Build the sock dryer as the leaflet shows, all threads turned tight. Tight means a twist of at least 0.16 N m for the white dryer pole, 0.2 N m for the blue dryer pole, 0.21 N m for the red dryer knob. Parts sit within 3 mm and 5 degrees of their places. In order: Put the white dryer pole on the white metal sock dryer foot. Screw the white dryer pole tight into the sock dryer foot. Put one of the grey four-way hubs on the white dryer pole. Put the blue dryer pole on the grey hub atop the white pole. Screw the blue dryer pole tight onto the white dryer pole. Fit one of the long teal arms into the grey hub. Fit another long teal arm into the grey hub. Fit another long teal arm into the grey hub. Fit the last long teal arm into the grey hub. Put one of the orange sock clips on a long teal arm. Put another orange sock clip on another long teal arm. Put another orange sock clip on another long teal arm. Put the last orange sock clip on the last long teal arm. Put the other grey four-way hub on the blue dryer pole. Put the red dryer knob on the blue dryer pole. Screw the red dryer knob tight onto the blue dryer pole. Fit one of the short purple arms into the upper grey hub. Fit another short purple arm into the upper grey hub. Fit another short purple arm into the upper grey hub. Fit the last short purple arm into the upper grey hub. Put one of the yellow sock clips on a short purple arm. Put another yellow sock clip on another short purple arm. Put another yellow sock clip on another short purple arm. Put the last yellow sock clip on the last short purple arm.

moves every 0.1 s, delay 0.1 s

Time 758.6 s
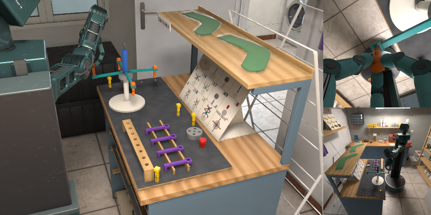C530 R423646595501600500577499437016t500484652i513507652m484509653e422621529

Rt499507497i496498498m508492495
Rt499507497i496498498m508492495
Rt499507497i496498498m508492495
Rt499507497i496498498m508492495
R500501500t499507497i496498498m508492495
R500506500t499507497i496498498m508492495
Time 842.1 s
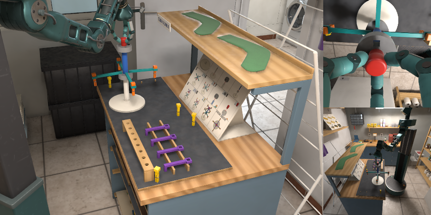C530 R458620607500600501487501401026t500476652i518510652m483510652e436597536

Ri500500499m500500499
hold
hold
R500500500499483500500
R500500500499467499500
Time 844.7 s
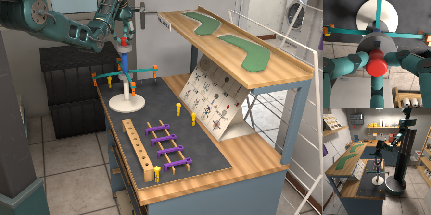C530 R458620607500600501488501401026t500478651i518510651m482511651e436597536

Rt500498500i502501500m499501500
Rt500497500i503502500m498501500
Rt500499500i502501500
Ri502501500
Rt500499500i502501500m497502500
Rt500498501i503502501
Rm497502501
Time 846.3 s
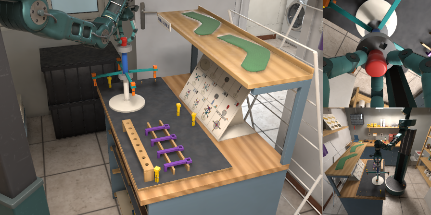C530 R458620607501600500544500410027t500477651i519511651m482511651e441592537

Rt500517492i480489489m520488488
R500499500500500500500t500515493i483490491m519489489
Rt500512495i487492493m515491492
R500499499500502500500
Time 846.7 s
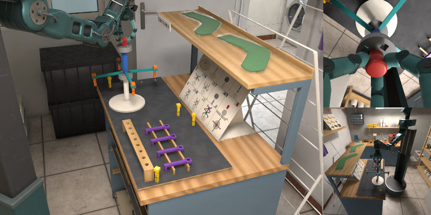C530 R458621607501600500546500411023t500479651i517510650m483510650e441592537

R500499499500517500500i487493493
R499499500500532500500
R499499500500540500500t500513494i486492493
R500500500501539500500t500516493i484490491m517489490
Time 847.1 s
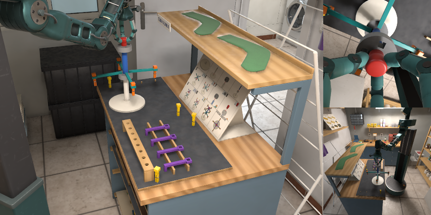C530 R458620607500600500510500400023t500479651i517510650m483510650e438596536

R500500500501525500500t500517491i481489488m520488488
R501500500500510500500t500518490i480488487m520488487
R501500500t500518491m520488487
R501500499500501500500t500517491m521488487
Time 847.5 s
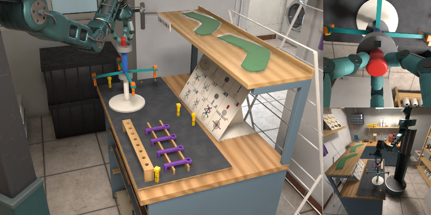C530 R458620607500600500488500401023t500480651i517510650m484510650e436597536

hold
hold
Rt500513494i484491491m516490491
Rt500505498i494497497m506497497
Rt500499500i501500500m499500500
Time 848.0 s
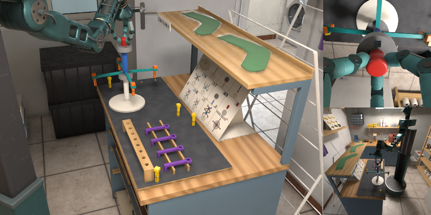C530 R458620607500600500488500401024t500479651i518510650m483510650e436597536

Rt500499500
Rt500499500i501501500m499501500
R500500500t500498500i502501500m499501500
hold
Rt500499499
hold
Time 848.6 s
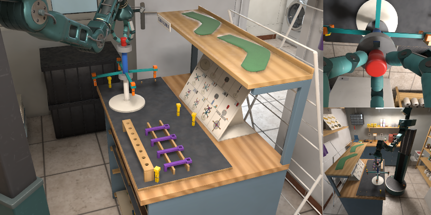C530 R458620607500600500487500401030t500475651i520512650m481511651e436597536

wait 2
R501487500
R503475497t500496502i503502502m496502502
R515472488500497500500t500497502
R527481477500494500500t500499502
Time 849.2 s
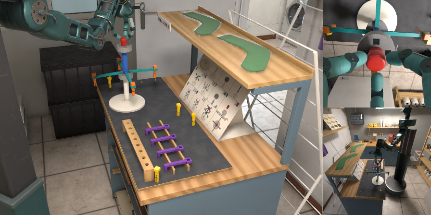C530 R459614606500600501488501401034t500473651i522512651m479512652e438594537

R533499470500492500500
R532518466499490500500
R527532467499489500500
R522538470499490500500t500502500i499500500m501499500
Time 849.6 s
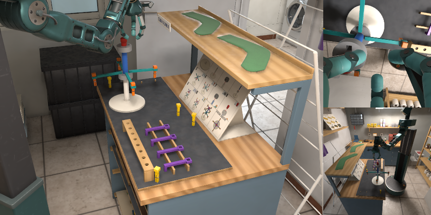C530 R471614595501600500498500400036t500473653i523513652m477513653e445597532

R519541472499491500500t500501500
R518542472500491500500
R518542471500492500500
R518542470500493500500t500501500i499499500m501499500
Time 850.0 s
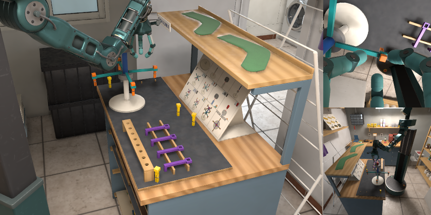C530 R480633581501600500514500401034t500475653i522513652m478513653e449611517

R517542470500493500500
R515542470500494501500
R514541470500494501500i499499500
R514541469500495500500t500501500m501499500
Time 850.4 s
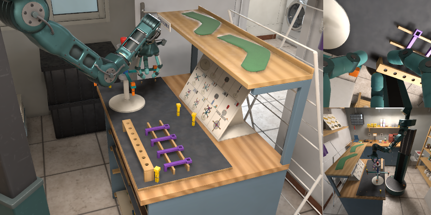C530 R488651568500600500524500403032t500476653i521512652m479512653e449619506

R514541468500496500500
R513541468500496500500
R512541467
R511540468500498500500
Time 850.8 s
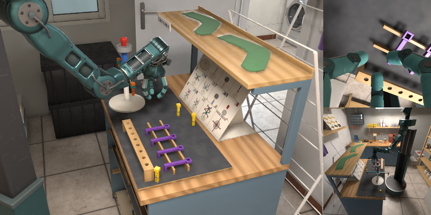C530 R493666557500600500529500404030t500477653i521512652m480512653e449624499

R510538470500498500500
R509535475
R506531482
R503524490500500499500
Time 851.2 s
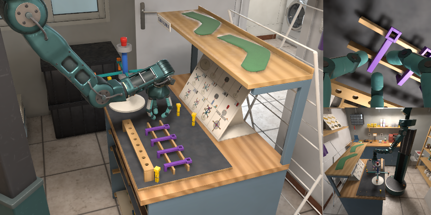C530 R498684543499600500532501405030t500477653i521512652m480512653e448627490

R501514496
R500505498
R500500500
hold
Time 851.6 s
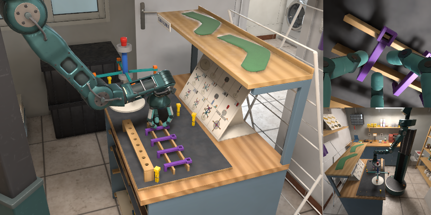C530 R498689541500600500532500405030t500477653i521512652m480512653e448628490

hold
hold
R501505500500499500500
R501510500
R501511500499499500500
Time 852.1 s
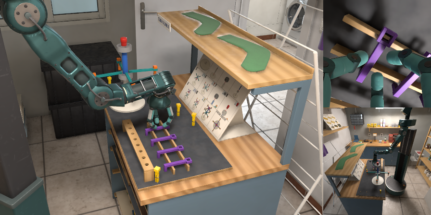C530 R498692541500600500533500406030t500477653i521512652m480512653e448627490

R500509500
R500506500500500500500
R500504500
hold
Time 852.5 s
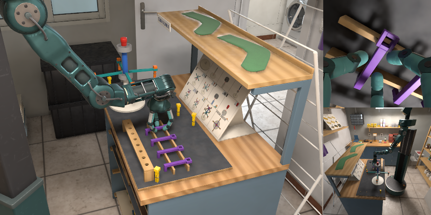C530 R498695541500600500533500406030t500477653i521512652m480512653e449627491

hold
Rt500503500i498499500m503498500
Rt500506500i496498500m505497500
hold
Rt500506500i496498500m505497500
